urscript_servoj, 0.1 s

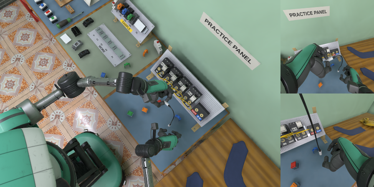R joints 67 58 -59 121 33 -84 119, 570 -203 130, 42 37 -83, 62 -78 -3, 11, tips 17 29 106, 17 66 108, 6 44 74, -10 40 66, -21 39 60. L joints 89 5 -45 79 49 -84 66, 599 -113 329, -1 -56 -83, -100 2 -1, 0, tips 18 -34 106, 19 -54 108, 6 -45 63, -10 -43 56, -22 -42 51. Torso joints 217. Base. Camera 382 -212 1125, 19 23 -95, 77 -64 0
servoj([1.1709, 1.0153, -1.0276, 2.1070, 0.5826, -1.4605, 2.0734]) # right
rq_move(226) # right
set_thumb([0.017, 0.029, 0.106]) # right
set_index([0.017, 0.066, 0.108]) # right
set_middle([0.006, 0.044, 0.074]) # right
set_ring([-0.010, 0.040, 0.066]) # right
set_little([-0.021, 0.039, 0.060]) # right
servoj([1.5525, 0.0828, -0.7808, 1.3736, 0.8538, -1.4629, 1.1524]) # left
rq_move(254) # left
set_thumb([0.018, -0.034, 0.106]) # left
set_index([0.019, -0.054, 0.108]) # left
set_middle([0.006, -0.045, 0.063]) # left
set_ring([-0.010, -0.043, 0.056]) # left
set_little([-0.022, -0.042, 0.051]) # left
set_torso([0.217])
set_base([0.000, 0.000, 0.0000])

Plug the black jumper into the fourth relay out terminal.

servoj([1.1747, 0.9989, -1.0303, 2.0912, 0.5775, -1.4622, 2.0695]) # right
set_index([0.017, 0.066, 0.107]) # right
set_middle([0.006, 0.044, 0.073]) # right
rq_move(255) # left
set_thumb([0.018, -0.038, 0.104]) # left
set_index([0.020, -0.050, 0.105]) # left
set_middle([0.006, -0.044, 0.063]) # left
set_little([-0.021, -0.042, 0.051]) # left
set_base([0.000, 0.000, 0.0002])
